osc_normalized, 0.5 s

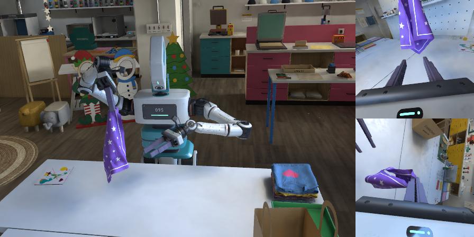R 598 -117 1255, 65 32 -69, 73 -2 68, 3. L 503 10 1000, 63 -73 -28, -76 -64 -6, 55. Base. Camera 1928 372 1725, -92 -14 -35, -13 99 -4

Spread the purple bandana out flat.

[0.046, -0.024, -0.032, 0.000, 0.022, 0.001, 0.93, -0.003, -0.083, 0.025, -0.075, 0.042, 0.074, 0.11, 0.000, 0.000, 0.000]
